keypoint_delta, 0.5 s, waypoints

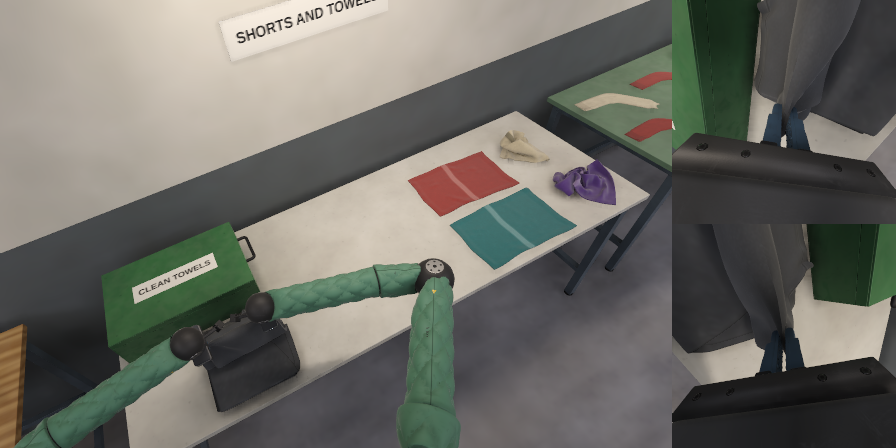R -362 1154 632, -19 91 37, -41 -41 81, 6. L -552 1155 536, -18 91 37, 41 41 -81, 8. Base. Camera 1317, -8 75 66, 99 11 0

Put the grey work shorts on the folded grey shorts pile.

R557605390468461565475454551 L558605389466460567474451552 B500500500
